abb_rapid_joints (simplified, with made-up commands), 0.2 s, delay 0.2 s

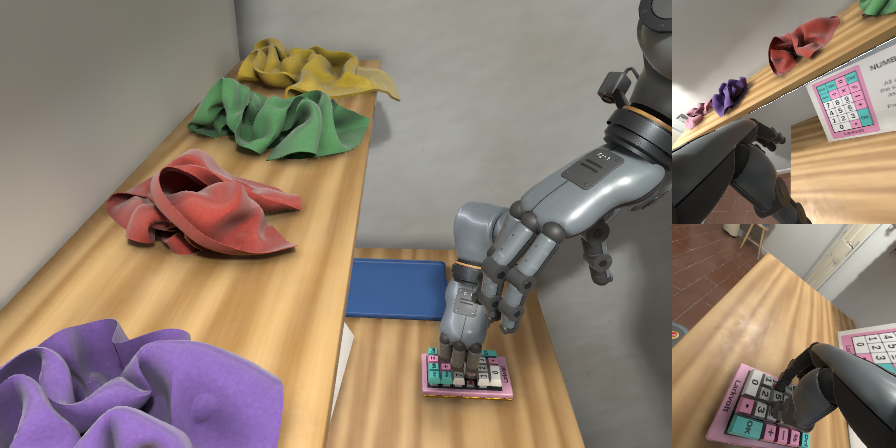R joints -18 40 -9 126 45 -71 -28, 397 -283 45, -7 -17 -98, 64 74 -17, 3, tips 17 31 123, 25 59 125, 6 44 72, -13 40 64. L joints 89 52 -59 109 -112 93 -107, 500 0 392, 0 0 -100, -100 0 0, 96, tips 17 13 122, 29 -106 123, 6 -107 125, -18 -107 121. Torso joints 726. Camera 825 399 715, -27 -84 -47, -95 32 -3
T_ROB_R: MoveAbsJ [-17.6,39.7,-8.7,126.0,44.7,-71.5,-28.2], v10, fine, tool0;
T_ROB_R: g_MoveTo 3.3;
T_ROB_R: Set_thumb [16.9,31.4,123.3];
T_ROB_R: Set_index [24.6,58.9,124.6];
T_ROB_R: Set_middle [5.6,43.5,72.1];
T_ROB_R: Set_ring [-13.1,40.1,64.4];
T_ROB_L: MoveAbsJ [88.9,52.2,-58.8,108.7,-112.1,92.6,-107.3], v10, fine, tool0;
T_ROB_L: g_MoveTo 96.0;
T_ROB_L: Set_thumb [16.8,12.6,122.0];
T_ROB_L: Set_index [29.1,-106.0,123.5];
T_ROB_L: Set_middle [5.6,-106.9,124.6];
T_ROB_L: Set_ring [-18.0,-107.0,121.0];
Set_torso [726.3];

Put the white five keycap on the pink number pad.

T_ROB_R: MoveAbsJ [-17.6,39.7,-8.8,125.8,44.8,-71.4,-28.3], v10, fine, tool0;
T_ROB_R: g_MoveTo 2.8;
T_ROB_R: Set_thumb [17.2,31.2,123.4];
T_ROB_R: Set_middle [5.6,43.5,72.0];
T_ROB_R: Set_ring [-13.1,40.2,64.8];
T_ROB_L: MoveAbsJ [88.9,52.1,-58.8,108.7,-112.1,92.6,-107.3], v10, fine, tool0;
